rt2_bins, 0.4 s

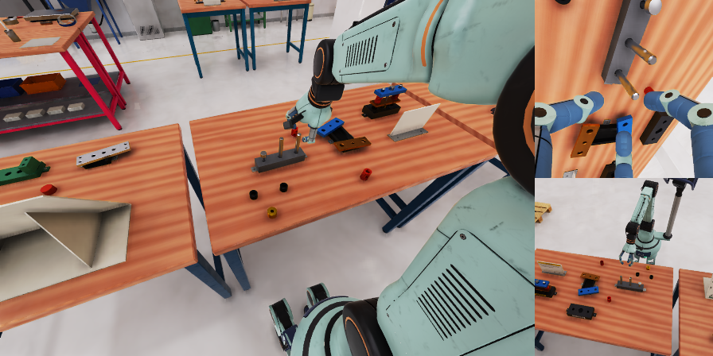R 469 -94 206, 41 -8 -91, 89 -19 42, 46, tips 0 -31 146, 27 15 147, -27 16 147. Base. Head -20 51. Camera 46 184 576, 59 -22 -78, -35 -94 0

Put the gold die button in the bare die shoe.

0 123 133 123 126 129 135 172 128 128 128 128 128 128 128 128 128 128 128 128 128 128
